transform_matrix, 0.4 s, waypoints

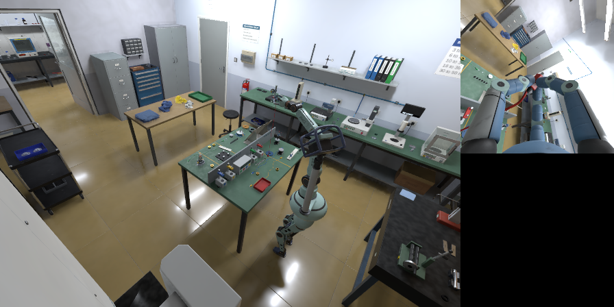R 544 -191 847, 94 -35 -6, -27 -83 49, 7, tips 0 -13 145, 6 3 142, -13 8 146. Base. Camera -149 1499 1551, 45 -66 -61, -80 -59 5
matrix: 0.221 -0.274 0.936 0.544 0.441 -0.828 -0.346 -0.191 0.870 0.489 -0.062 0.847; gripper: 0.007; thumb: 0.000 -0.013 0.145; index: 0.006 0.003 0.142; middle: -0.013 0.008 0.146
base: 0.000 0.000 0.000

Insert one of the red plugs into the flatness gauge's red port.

matrix: 0.200 -0.215 0.956 0.554 0.430 -0.857 -0.283 -0.125 0.880 0.468 -0.079 0.838; gripper: 0.000; thumb: 0.000 -0.007 0.142; index: 0.006 0.004 0.143; middle: -0.007 0.001 0.142
